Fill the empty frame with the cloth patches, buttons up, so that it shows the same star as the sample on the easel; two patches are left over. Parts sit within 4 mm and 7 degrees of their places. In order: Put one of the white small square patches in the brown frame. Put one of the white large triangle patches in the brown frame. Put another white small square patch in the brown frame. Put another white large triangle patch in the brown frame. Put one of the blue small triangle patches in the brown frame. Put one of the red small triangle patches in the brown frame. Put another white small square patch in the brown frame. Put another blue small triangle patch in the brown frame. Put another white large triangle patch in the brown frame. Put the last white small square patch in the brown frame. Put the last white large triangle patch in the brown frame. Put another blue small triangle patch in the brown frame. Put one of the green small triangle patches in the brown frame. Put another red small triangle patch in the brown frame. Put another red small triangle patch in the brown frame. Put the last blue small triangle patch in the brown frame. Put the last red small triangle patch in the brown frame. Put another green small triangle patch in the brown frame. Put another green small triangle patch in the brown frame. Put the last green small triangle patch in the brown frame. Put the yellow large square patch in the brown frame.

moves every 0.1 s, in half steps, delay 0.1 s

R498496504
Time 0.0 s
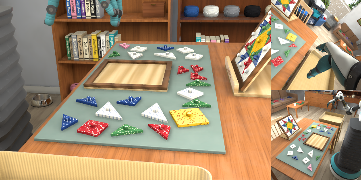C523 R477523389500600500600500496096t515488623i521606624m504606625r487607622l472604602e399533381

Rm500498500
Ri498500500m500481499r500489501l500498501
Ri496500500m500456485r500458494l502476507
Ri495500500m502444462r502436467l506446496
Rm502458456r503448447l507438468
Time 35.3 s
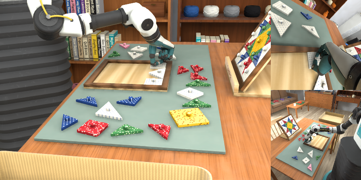C523 R522598541500600500569500572004t518533606i519557608m507545565r489542557l478541552e428547509

hold
Rt500501499i500497498
Ri500499500
Rt500499500i500501500
Rt500496501i500503500
Rt500494501i500506500
hold
Rt500497500
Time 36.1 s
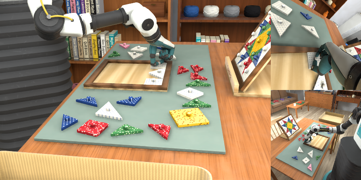C523 R522598542500600500569500572010t518529607i519561607m507545565r489542557l478541552e429547510

hold
R497496501
R497486501t500499500
R498472504500498500500
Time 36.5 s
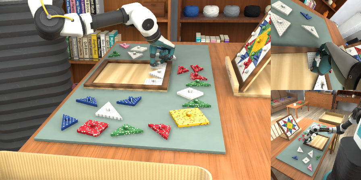C523 R522597542500600500569500572013t518527607i519563607m507545565r489542557l478541552e429547510

R504458518500490500500t500502500i499501500m500499504r500500502l501498502
R510454538500480500500i499502500m500499507l500498503
R517468564500470500500m500499507r500499506l500499502
R521486582500460500500m499500505r500500504l500500502
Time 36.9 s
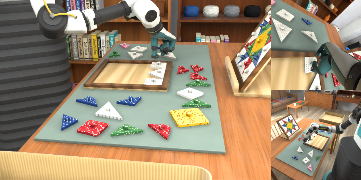C523 R524590546500600500562500578011t518528607i518565607m507544570r490542559l478540554e431546511

R528496599500452500500m499500503r500500503
R531496607500448500500r500500502l501500502
R527496606500448500500r500500502
R523496592500454500500m500500501l500500502
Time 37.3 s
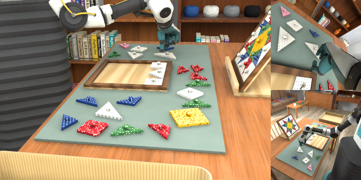C523 R530590570500600500528500596011t518529607i518566607m506544573r490541564l478540557e448545536

R519500570498464499500r500499501l500500502
R512504551499474497500r500499501
R504504527501486498500
Rl501500501
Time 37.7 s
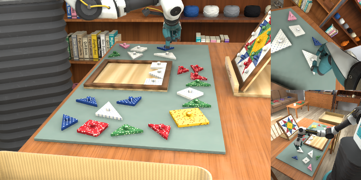C523 R534591581500600500508500600011t518529607i518566608m506543574r490540565l478540559e456540548

R498496499500500500500r500500501
Rl501499501
R497500501
R497520501
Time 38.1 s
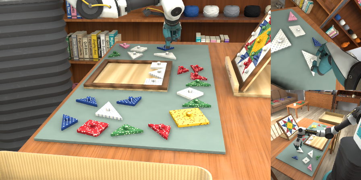C523 R534591581500600500508500600011t518529607i518566608m506543574r490540566l479539560e456540548

R496540500
R496538500
R497524501
R497510501
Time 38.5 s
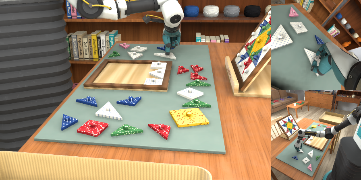C523 R533599581500600500508500600011t518529607i518566608m506543574r490540566l479539560e457539549

hold
hold
Rt499505500i500496501
Rt500505500
Ri501495501
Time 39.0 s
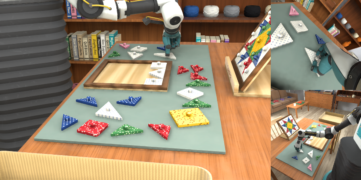C523 R533599581500600500508500600008t517531607i518564608m506543574r490540566l479539560e457539549

R498498499t500499500i500495500
Rt500497500i501495500
Ri500495500
Ri501495500
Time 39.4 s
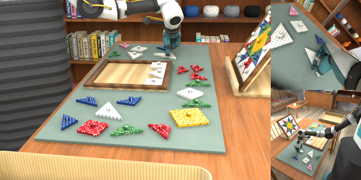C523 R533599581500600500508500600006t517531607i518559608m506543574r490540566l479539560e457539549

Rt500502499i500499499r500500499
Rt500505498i500498498m500500497r500500497l500500498
Rl501500497
R497494501i500497499m500500497r500500497
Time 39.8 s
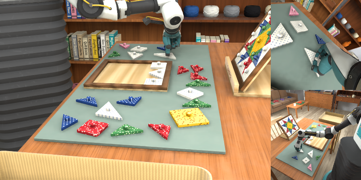C523 R533599581500600500508500600004t517532606i519557607m506544573r490540565l479539559e457539549

R497486501m500500497r500500497l501501497
R499474502i501496498m500500497r500500497
R499464502i501495498m500500497r500500497l500500498
R493460492i501496498m500500497r500500497l500500498
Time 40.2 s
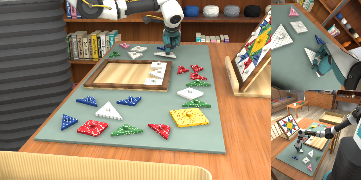C523 R534596581500600500508500600003t517533606i518558608m506544569r490540561l479540555e456540548

R483458476500496500500m500500497r500501498l500501498
R473466455500490500500t500501499m500501498
R463480435500486500500
R455494417500484500500r500501499
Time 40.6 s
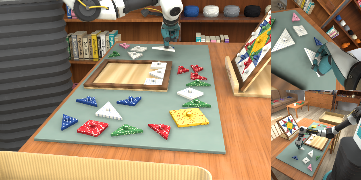C523 R530589574501600500503500600003t518533606i519558608m506544566r490541559l479541553e453542540

R447498404499482502500m500500499l500501499
R444498398499482502500
R441498394500480500500r500501499
R441496394502480501500
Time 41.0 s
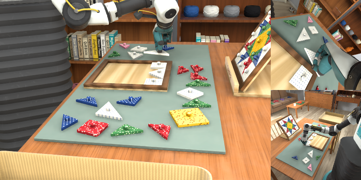C523 R519590554501600499491501600003t518533606i519558608m506544565r490542558l478541552e445543519

R442496397502480501500
R441496394499480502500
R441498394499480502500
R443496395500480500500
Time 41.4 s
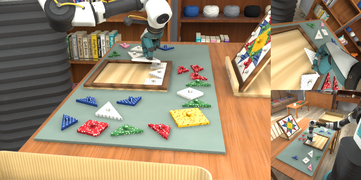C523 R508589531501600500476501597003t518533606i519558608m506544565r490542558l478542552e437535498

R443496395500480500500
R445496401499482502500
R450498408501484503500t499500500i500497498m500500502r500500501l500499501
R459498426502486501500r500499502l501499502
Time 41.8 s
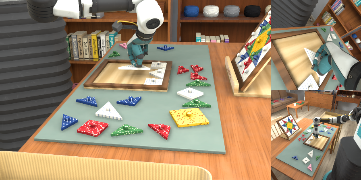C523 R496589510500600500463500593003t518533606i519558608m506544565r490542558l478542552e431522482

R470500444500488500500m500500502
R479502467m500500502
R489500486
hold
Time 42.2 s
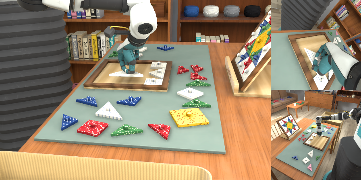C523 R491590500500600500457500590004t517533606i518558608m506544567r490541560l479541554e430516478

hold
hold
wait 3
R499498502
hold
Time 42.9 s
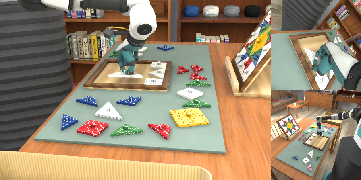C523 R491590499500600500457500590004t517533606i518558608m506544568r490541560l479541554e430516479

hold
hold
R498512504
R496528503
R496530503
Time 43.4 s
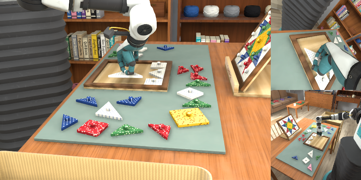C523 R491592500500600500457500590004t517533606i518558608m506544568r490541560l479541554e430520480

R499520502
R499512502
hold
R499500497
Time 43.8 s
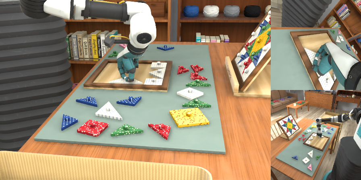C523 R491597500500600500457500590004t517533606i518558608m506544568r490541560l479541554e430523483

hold
R501498498
R501498498
R499498497
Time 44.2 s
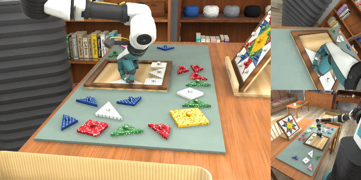C523 R491597499500600500457500590004t517533606i518558608m506544568r490541560l479541554e430523483

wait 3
Ri500498500
Ri500499500
Rt500498500i500502500
Rt500495501i500504499
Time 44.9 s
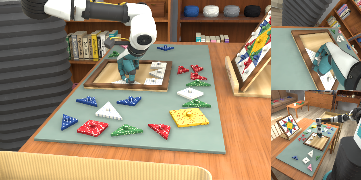C523 R491598498500600500457500590004t517532607i518558608m506544568r490541560l479541554e430523483

Rt500495500i500505499
Rt500498500i499505500m500500501r500500501l500500501
Rm500499503r500499503l500499502
Rm500499505r500499505l500500503
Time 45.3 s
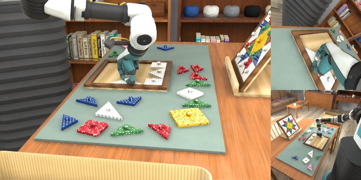C523 R491598498500600500457500590011t517528607i518564607m506544569r490541561l479540555e430523483

R499490502l500500503
R499478502l500500502
R501464489500508500500m500501502r500500502
R502456470500518500500l500499501
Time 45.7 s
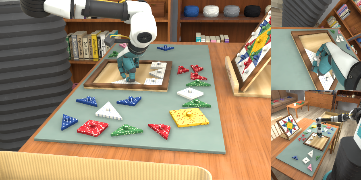C523 R491594498500600500459500591011t517528607i517565608m506543573r490540565l479540558e430520481

R505460440500530500500
R509476411500544500500l500500501
R512492396500554500500l500500501
R513496390500556500500
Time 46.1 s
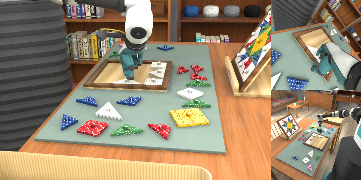C523 R493589481500600500486500599011t517528607i517565608m506544574r490540566l478539559e430508474

R511500403500550500500
R509504424498540499500
R502506456498524499500
R499502484498510499500
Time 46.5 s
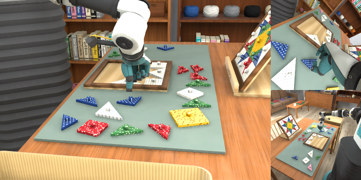C523 R496591464500600500515500599011t517528607i517565608m506544574r490540566l478539559e433509476

hold
hold
R496496504500500500500
hold
hold
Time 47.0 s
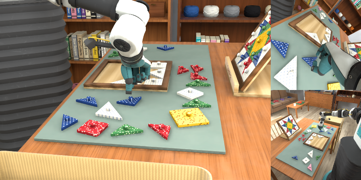C523 R496591464500600500517500599011t517528607i517565608m506544574r490540566l478539559e433509476

R498494504
R498498504
R498518504
R497538505
R496538507
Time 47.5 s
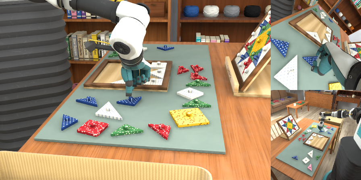C523 R496595463500600500517500599011t517528607i517565608m506544574r490540566l478539559e436514480

R497524505
R496508504
hold
Rt501500500
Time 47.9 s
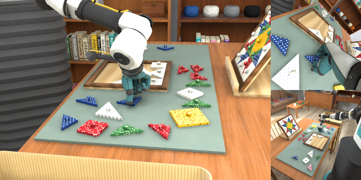C523 R496599464500600500516500599011t517529607i517565608m506544574r490540566l478539559e438517483

hold
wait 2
R496494507
hold
R495492506
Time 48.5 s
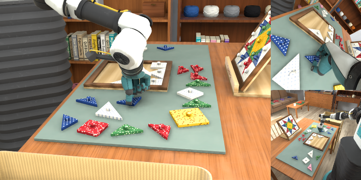C523 R496599464500600500517500599011t518529606i517565608m506544574r490540566l478539559e438516482

hold
R496494504
hold
Rt500505500i501495500
hold
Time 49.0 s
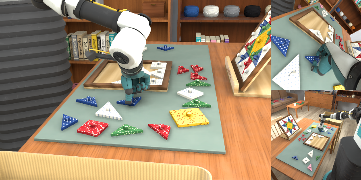C523 R496599464500600500517500599011t518529606i517565608m506544574r490540566l478539559e437516482

Ri501495500
Rt500502500i500495500
Ri500495500
Rt500498499i500499499
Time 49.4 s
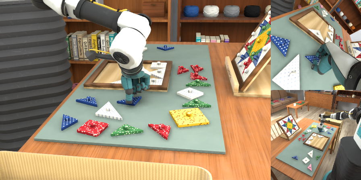C523 R496599464500600500517500599004t518533607i518559608m506544574r490540566l478539559e437516482

Rt500501498i500498498m500500498r500500498l501500498
Rm500500497r500500497
R498490504t500504499i500497499m500500497l501500497
R498482504m500500497r500500497
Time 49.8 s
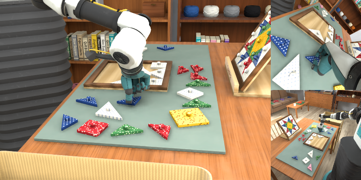C523 R496599464500600500517500599003t518533606i518558607m506544571r491540564l479539557e437516482

R496472503i500496499m500500497r500500497l500500498
R496464504m500500497l500500498
R505458507498506499500t501503499i501495498m500500497r499500497l500500498
R523456512500514500500m500500497l500501498
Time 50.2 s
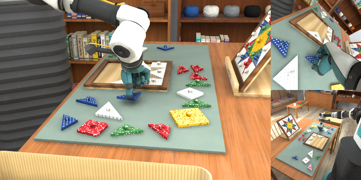C523 R496593464500600499518500598003t518533606i518558608m506544568r490540561l479539555e433511477

R546464521500524500500
R563480530501536498500t500504498m500500498r500501498l500501498
R572492539501546498500
R574496548500554500500
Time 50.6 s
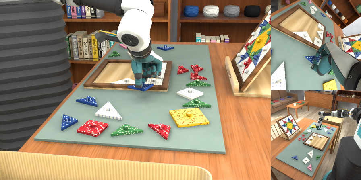C523 R508589469500600500541500591003t518533606i518558608m506544565r490541558l478541552e435510477

R566496556498558499500t500503499r500502499
R552496562498562499500
R533496564499558497500
R518498563499552497500
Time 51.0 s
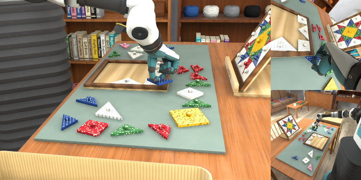C523 R520589481499600499574501567003t518533606i518558608m506544565r490542557l478541552e430510476

R508498560501546498500
R499498560501542498500
R490498560500540500500
R485498562500540500500
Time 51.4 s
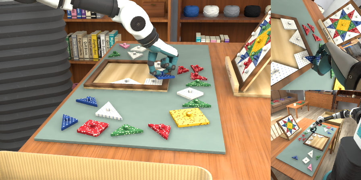C523 R520589493499600500591501542003t518533606i518558608m506544565r490542557l478541552e424512474

R477498567501542498500
R466498572501544498500
R464498567498540499500
R472500551498530499500
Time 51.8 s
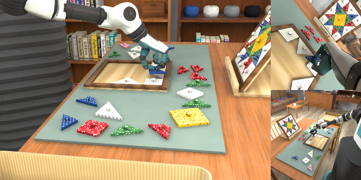C523 R514589507500600500599500514003t518533606i518558608m506544565r490542557l478541552e415522478

R482502531500518500500
R492500512500508500500
hold
hold
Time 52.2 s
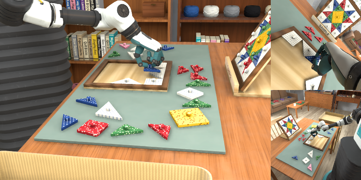C523 R512590510500600500600500505003t518533606i518558608m506544565r490542557l478541552e412527481

hold
hold
R501498503
R504500502
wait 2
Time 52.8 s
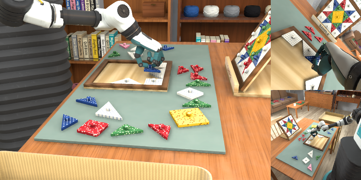C523 R512590510500600500600500505003t518533606i518558608m506544565r490542557l478541552e413528482

hold
R499514502500502500500
R499530502500504500500
R498532504500504500500
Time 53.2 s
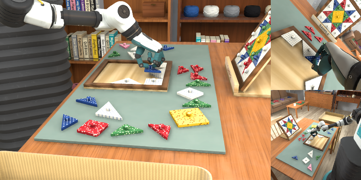C523 R512592510500600500600500504003t518533606i518558608m506544565r490542557l478541552e412532484

R498520504
R499512502
R503504499
R505500498
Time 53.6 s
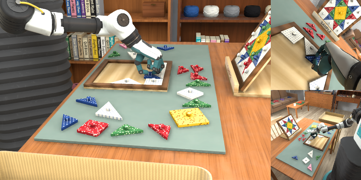C523 R512597510500600500600500503003t518533606i518558608m506544565r490542557l478541552e411535487

R508500497
R508500497
R505500498
hold
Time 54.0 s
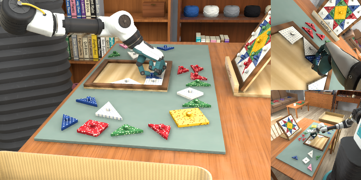C523 R514597509500600500600500503003t518533606i518558608m506544565r490542557l478541552e412536488

hold
hold
Rt500501500i500498499
Rt499500500i500499500
Rt500498500i500502500
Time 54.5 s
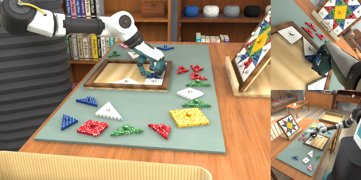C523 R514597509500600500600500503003t518533607i518558608m506544565r490542557l478541552e412536488

Rt500495501i500504500
Rt500494501i499508500m500500502r500500502l500500502
Rt500496500i499506500m500499505
Rt500500499m500500506r500497504l500499505
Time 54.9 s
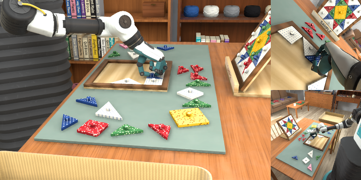C523 R514597509500600500600500503011t518528607i518564608m506544566r490542558l478541553e412536488

Rt500501499m500500506r500497504
R501490503m500500504r500498504l500500503
R501478503m500500503l500500502
R504464504500496500500r500500502
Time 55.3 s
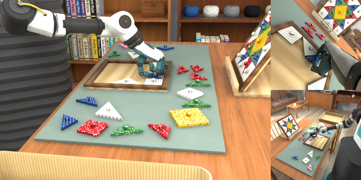C523 R514597509500600500600500503011t518528606i517566608m506544572r490539562l478540557e412536488

R514456512500488500500r500500502
R527462522500480500500l501500501
R539478533500470500500r500501502
R551494541500462500500
